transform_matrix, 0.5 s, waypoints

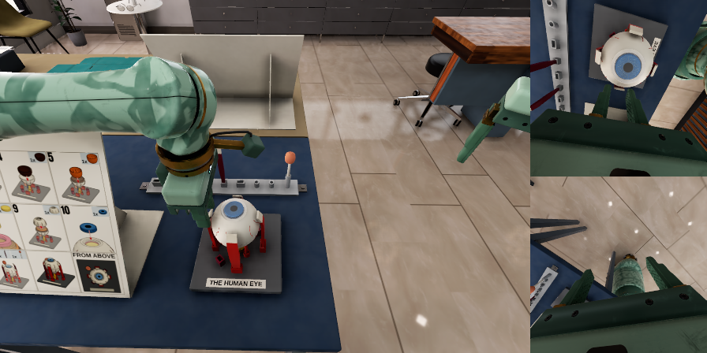R 455 -352 220, 1 -1 -100, -56 -83 0, 93. L 415 109 140, 0 1 -100, -100 0 0, 27. Base. Camera 180 2 490, 67 2 -74, 3 -100 0
right matrix: 0.826 -0.563 0.009 0.455 -0.563 -0.826 -0.006 -0.352 0.011 0.000 -1.000 0.220; gripper: 0.093
left matrix: -0.001 -1.000 0.001 0.415 -1.000 0.001 0.009 0.109 -0.009 -0.001 -1.000 0.140; gripper: 0.027
base: 0.000 0.000 0.000

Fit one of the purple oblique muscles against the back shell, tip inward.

right matrix: 0.826 -0.563 0.010 0.455 -0.563 -0.826 -0.006 -0.353 0.011 -0.001 -1.000 0.220
left matrix: 0.437 -0.900 -0.004 0.470 -0.900 -0.437 0.009 0.112 -0.010 0.000 -1.000 0.173
